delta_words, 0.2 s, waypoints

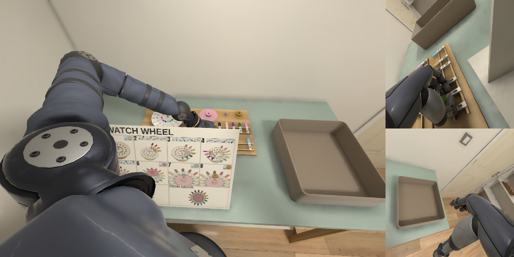R 422 228 114, 0 100 0, 68 0 74, 96, tips 15 -12 123, 21 106 124, 4 106 125, -13 107 122, -28 104 102. L 67 632 419, 4 100 0, -100 4 -1, 4, tips 17 -33 106, 18 -61 108, 6 -43 74, -10 -40 66, -22 -39 59. Base. Head 43 51. Camera 645, 0 78 62, 100 0 0

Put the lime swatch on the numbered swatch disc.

R right 0 L right 0 close 1t500499500i500500500m500500500r500501500l500500499 B500500500 E500500
